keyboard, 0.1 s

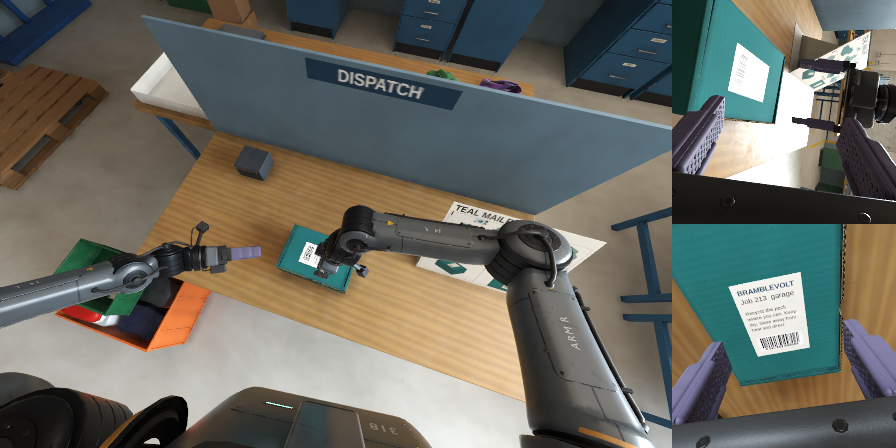R -35 698 154, -26 96 10, -35 0 -94, 94. L -241 647 160, 90 39 20, 42 -89 -16, 94. Base. Head 10 69. Camera 1665, 0 93 36, 100 0 0

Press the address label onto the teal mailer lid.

R> d18 r5 s11
